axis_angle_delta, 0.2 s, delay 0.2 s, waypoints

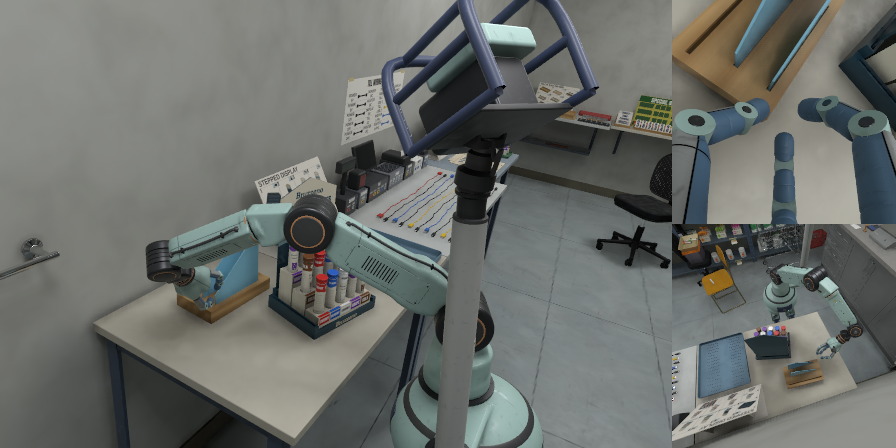R 611 83 115, 12 -69 -71, -99 -12 -4, 28, tips 0 -22 146, 19 11 147, -19 11 147. Base. Camera -168 911 853, 42 -81 -41, -86 -50 11

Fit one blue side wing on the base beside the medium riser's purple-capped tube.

position: 1.5 -2.6 0.0; rotation: 0.20 0.36 -0.91 7.9; gripper: 2.9; thumb: 0.0 0.0 0.0; index: 0.1 0.0 0.0; middle: 0.0 0.0 0.0
base: 0.0 -0.1 0.0
